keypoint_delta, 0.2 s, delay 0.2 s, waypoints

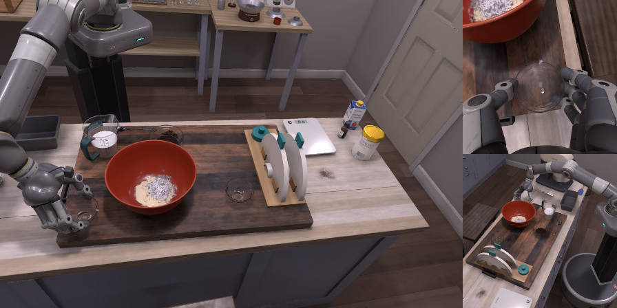R -333 777 481, 50 87 -1, -2 0 -100, 82, tips 0 -55 176, 30 46 178, 0 51 178, -30 38 177. Base. Camera 852, 9 72 69, 99 -12 0

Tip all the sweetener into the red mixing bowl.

R500499500500500512500500490t500494500i500509500m500508500r500510500 B500500500
